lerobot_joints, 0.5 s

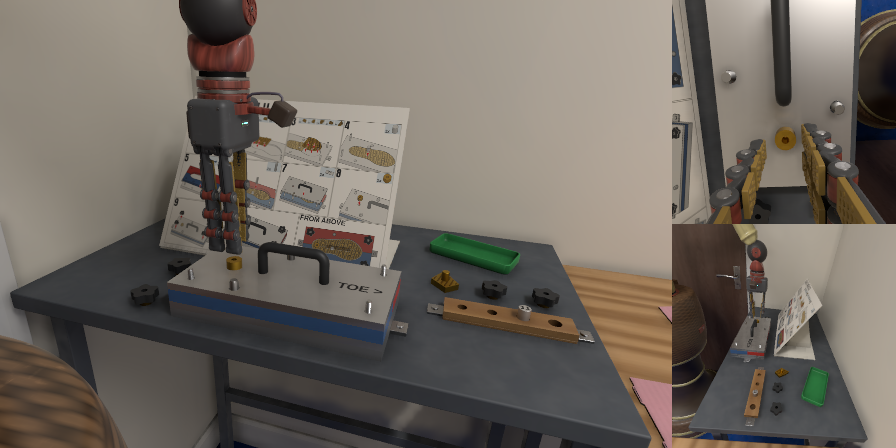R joints 1 6 39 102 0 33 -87, 506 -7 105, 1 0 -100, -100 7 -1, 32. Torso joints 246. Camera 17 -252 320, 92 19 -35, 21 -98 3
{"j1.pos": 0.8, "j2.pos": 5.6, "j3.pos": 39.3, "j4.pos": 102.0, "j5.pos": -0.4, "j6.pos": 32.5, "j7.pos": -86.7, "grip.pos": 24, "t1.pos": 246.0}

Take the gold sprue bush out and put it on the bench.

{"j1.pos": 0.7, "j2.pos": 7.4, "j3.pos": 40.5, "j4.pos": 101.4, "j5.pos": -0.5, "j6.pos": 30.2, "j7.pos": -86.6, "grip.pos": 24, "t1.pos": 246.0}
